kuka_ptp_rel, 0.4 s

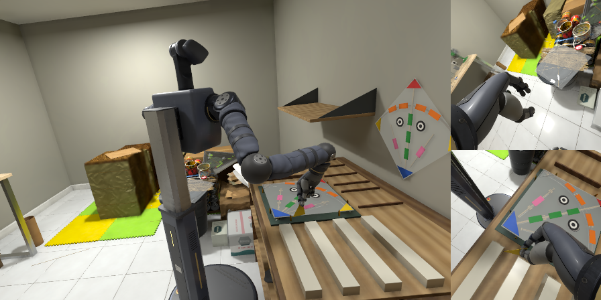R joints -49 41 47 109 77 -99 -56, 133 -494 949, -54 -7 -84, 58 70 -42, 0, tips 15 41 124, 16 52 125, 7 44 66, -10 40 58, -21 40 53. L joints 69 77 -83 122 53 -108 134, 400 439 1064, 0 0 -100, 0 -100 0, 33, tips 15 -23 125, 24 -71 126, 6 -71 125, -10 -40 66, -21 -39 59. Torso joints 842. Base. Camera -640 -823 1427, 71 65 -27, 65 -76 -11

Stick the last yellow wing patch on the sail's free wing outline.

R: PTP_REL {A1 -0.27, A2 0.08, A3 0.85, A4 0.56, A5 0.48, A6 -0.67, A7 0.35}
R: SET_middle({middle_x 0.0, middle_y 1.1, middle_z -1.4})
R: SET_ring({ring_x 0.1, ring_y 1.2, ring_z -1.3})
R: SET_little({little_x -0.4, little_y 1.0, little_z -1.6})
